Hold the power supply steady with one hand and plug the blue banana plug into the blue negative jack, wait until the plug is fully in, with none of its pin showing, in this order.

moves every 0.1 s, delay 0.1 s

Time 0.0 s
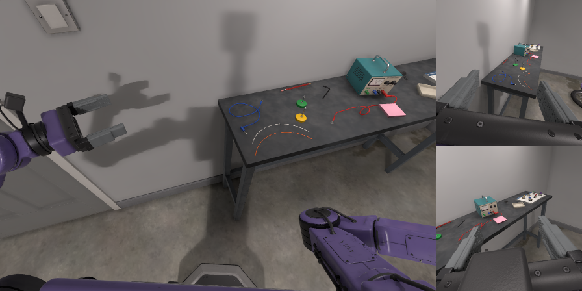C553 R651583299550507587587487452094e563630278 L439582332581507558557512418094e370599223

hold
B500500497
B500500491
B500500481
B500500471
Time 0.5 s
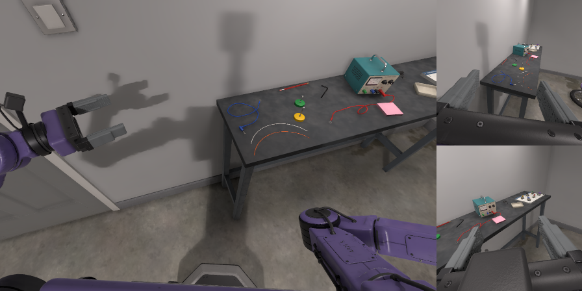C553 R651583299550507587586487452094e563630279 L439582332581507558557512418094e370599222

R501500499 B500500461
L502500500 B500500453
R501500498 B500500445
B500500438
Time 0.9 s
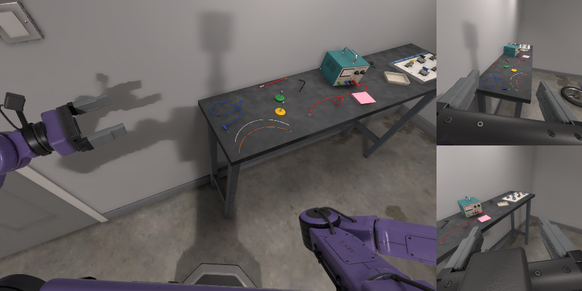C553 R651583299550507587586487452094e562630280 L439582332581507558557512418094e370599220

L501500501 B500500431
B500500425
R501500499 B500500421
B500500418
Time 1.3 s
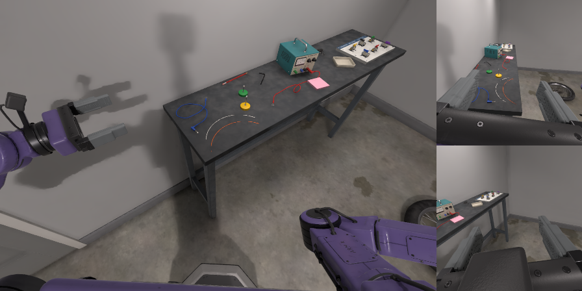C553 R651583299550507587586487452094e561630280 L439582332581507558557512418094e370598219

B500500416
B500500414
B500500413
B500500414
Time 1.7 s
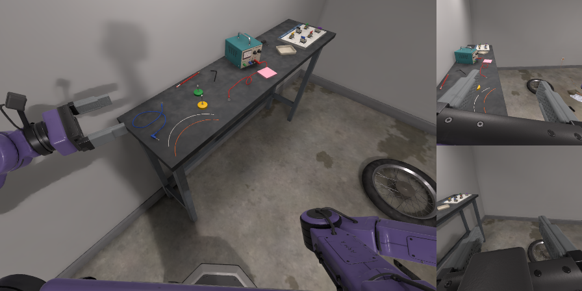C553 R651583299550507587587487452094e562630280 L439582332581507558557512418094e370598219

B500500417
B500500421
R500500500 B500500425
B500500430
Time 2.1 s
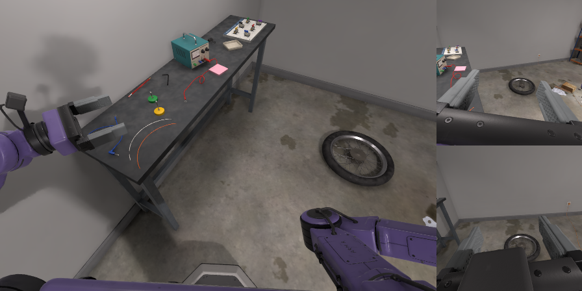C553 R651583299549507587587487452094e562630280 L439582332581507558557512418094e369598220

B500500437
B500500444
B500500452
R499500501 L499500499 B500500461
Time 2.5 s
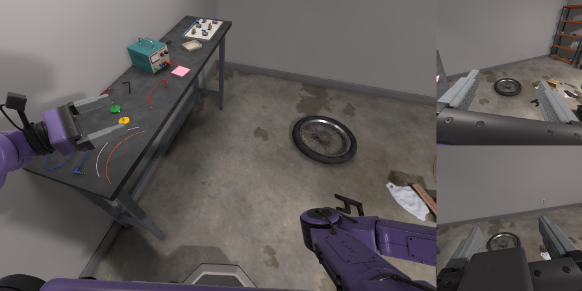C553 R651583299549507587587487452094e562630279 L439582332581507558557512418094e369598221

B500500470
B500500480
R499499501 B500500489
L499500499 B502500497
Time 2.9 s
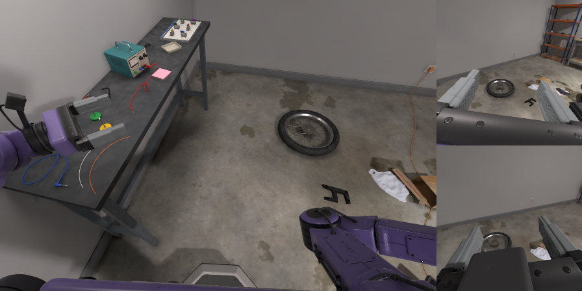C553 R651583299549507587587487452094e563630279 L439582332581507558557512418094e370598222

R499499501 B506500500
L499500500 B513500501
B521500501
B528500500
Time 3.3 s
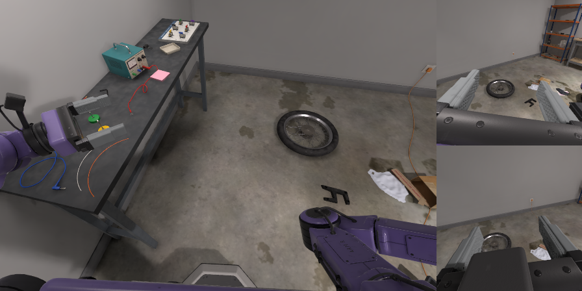C553 R651583299550507587587487452094e563630278 L439582332581507558557512418094e370599222

B534500500
B540500500
B546500500
R500501501 B551500499
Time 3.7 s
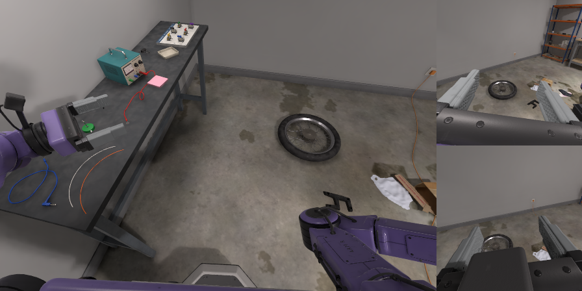C553 R651583299550507587587487452094e563630277 L439582332581507558557512418094e370599221

B556500499
B561500499
B565500499
B569500499
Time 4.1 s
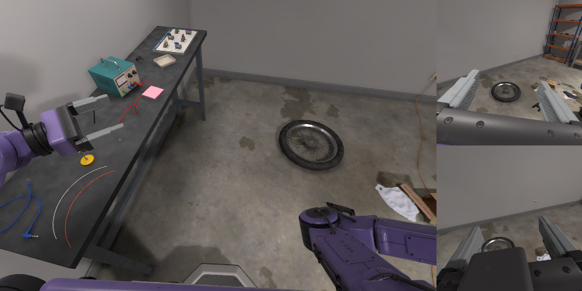C553 R651583299550507587587487452094e563630275 L439582332581507558557512418094e370599219

B572500500
B574500500
B575500499
B577500499
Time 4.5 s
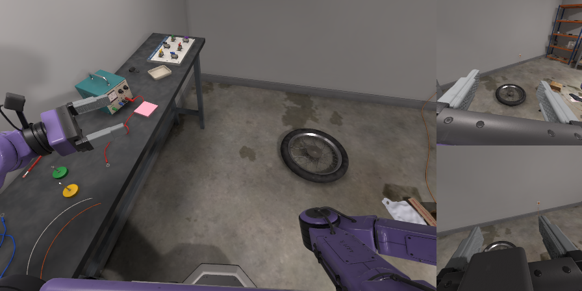C553 R651583299550507587587487452094e563630275 L439582332581507558557512418094e370599219

B578500499
B577500499
B576500499
B574500500
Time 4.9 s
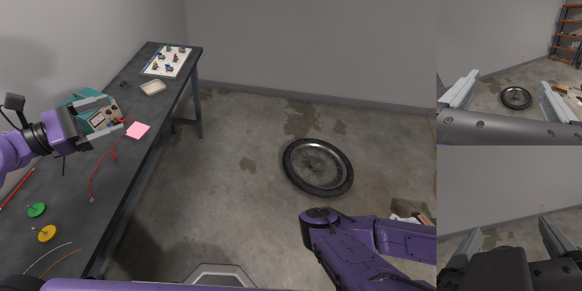C553 R651583299550507587587487452094e563630274 L439582332581507558557512418094e370598218

B573500500
B570500499
B567500499
B562500499
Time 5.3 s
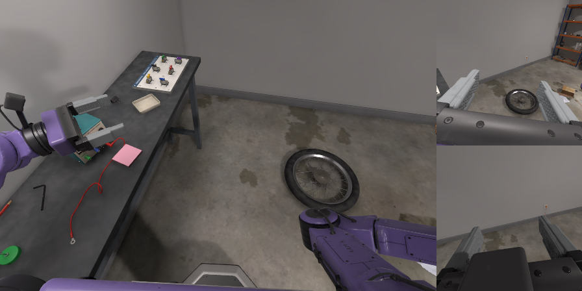C553 R651583299550507587587487452094e563630275 L439582332581507558557512418094e370598219

B558500500
B553500500
B548500500
B542500499
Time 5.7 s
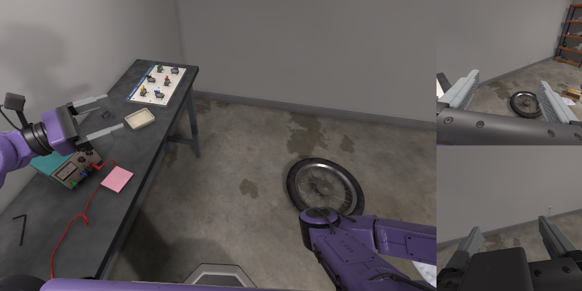C553 R651583299550507587587487452094e563630276 L439582332581507558557512418094e370598220

B536500499
B529500500
B523500500
B516500500
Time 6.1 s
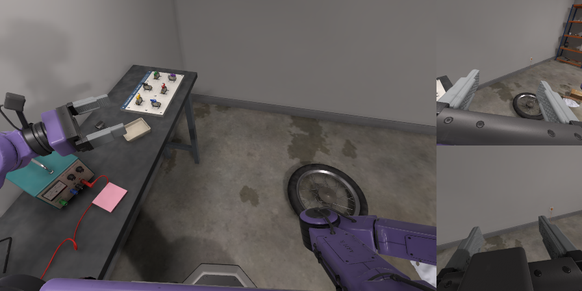C553 R651583299550507587587487452094e563630277 L439582332581507558557512418094e370598221

B509500500
B503500502
B500500507
B499500515
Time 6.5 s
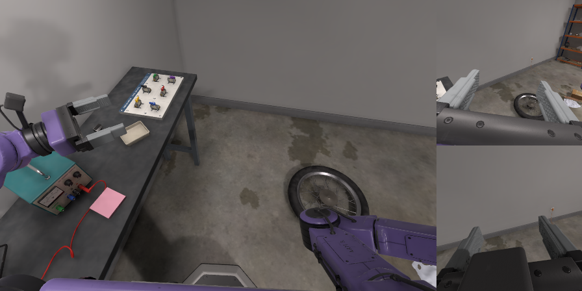C553 R651583299550507587587487452094e563630278 L439582332581507558557512418094e370598223

B500500524
R499500502 B500500533
L499500501 B500500541
B500500549
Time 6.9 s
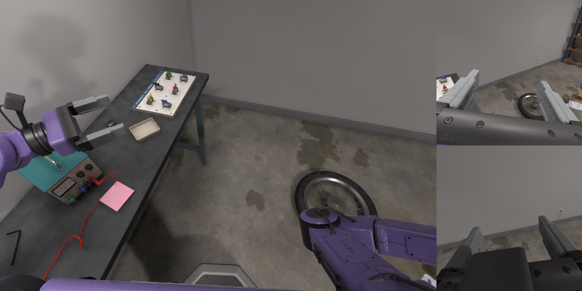C553 R651583299549507587587487452094e564630277 L439582332581507558557512418094e370598224

L498499499 B500500555
R499499500 L499500499 B500500562
B500500568
R499500501 B500500573
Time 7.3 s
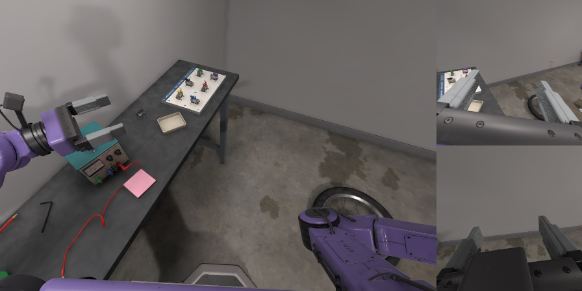C553 R651583300550507587587487452094e564630277 L438582332581507558557512418094e370599226

L499500499 B500500577
B500500581
B500500585
B500500586
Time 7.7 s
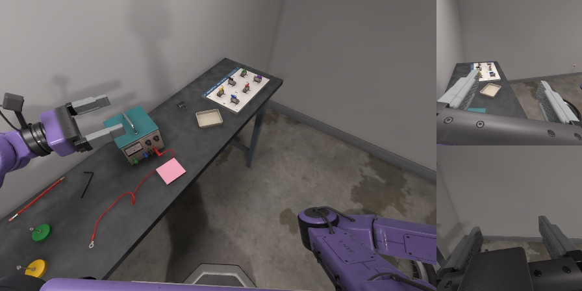C553 R651583300550507587587487452094e564630277 L438582332581507558557512418094e370599226

R500499500 B500500587
B500500588
B500500588
R500500500 B500500586
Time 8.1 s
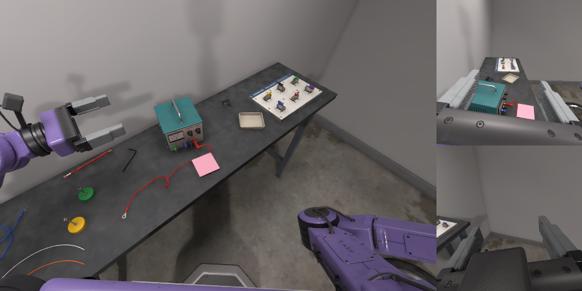C553 R651583300550507587587487452094e564630277 L438582332581507558557512418094e370599226

B500500583
B500500580
B500500575
B500500570
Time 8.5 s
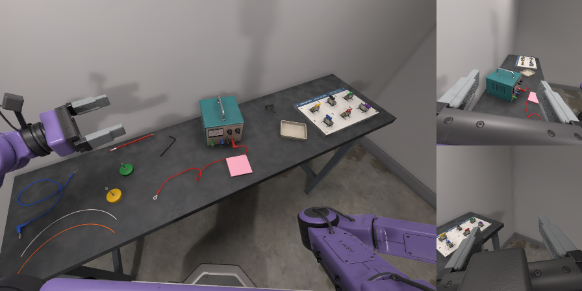C553 R651583300550507587586487452094e564630277 L438582332581507558557512418094e370599226

R500500499 B500500565
B500500559
R501500499 B500500552
R501500499 L501500500 B500500544
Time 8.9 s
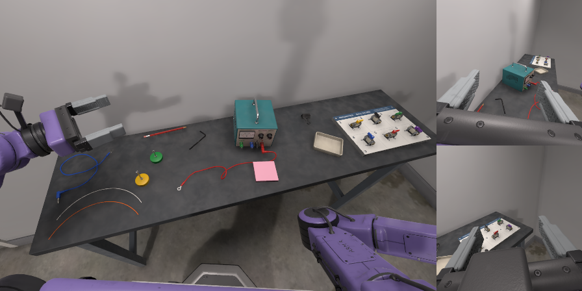C553 R651583300550507587586487451094e563630278 L438582332581507558557512418094e370599225

B500500537
R501500499 B500500529
L501500501 B500500520
R501500499 B500500511
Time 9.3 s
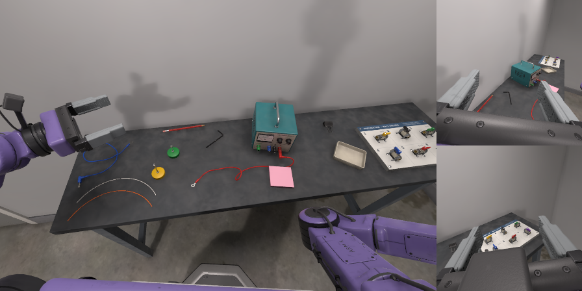C553 R651583300550507587586487451094e563630278 L439582332581507558557512418094e370599223

R501500498 L502500501
hold
hold
R500500500
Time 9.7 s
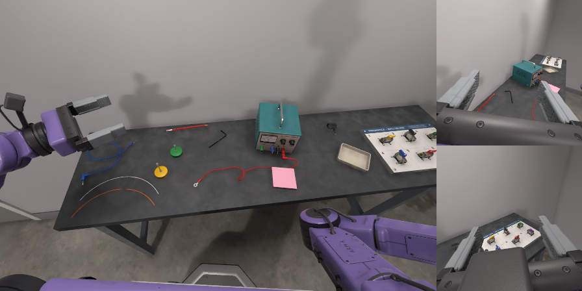C553 R651583299550507587586487452094e563630279 L439582332581507558557512418094e370598223

hold
hold
R500500500 L499501500500502501500
L497503499500504502497
L494507498501507504500
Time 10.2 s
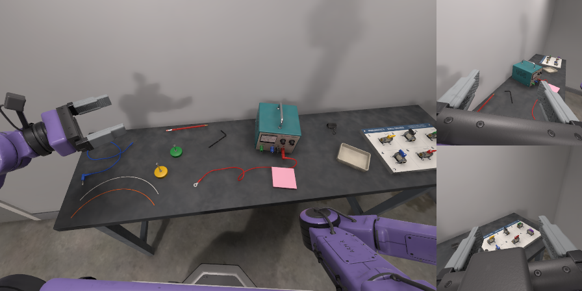C553 R651583299550507587587487452094e563630279 L439582332582508557556512418093e370598223

L491512497501511506496
L487517497502515508500
L484519496502518510496
L482521496502520511500
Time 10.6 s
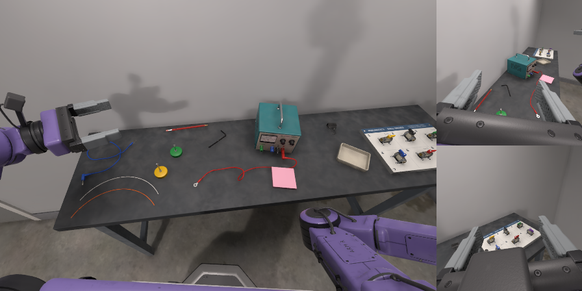C553 R651583299550507587587487452094e563630279 L436586331588512547545517412083e369598225

L481522495502521512496
L481522495502521512500
L481523495503521512496
L480523495503521512500
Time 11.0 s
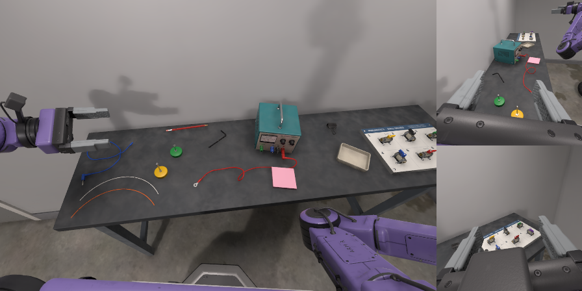C553 R651583299550507587587487452094e563630279 L430593329594523526521523405075e367592232

L480523495503521512496
L479522495502521512500
L479522495502521512497
L478523496502521512500
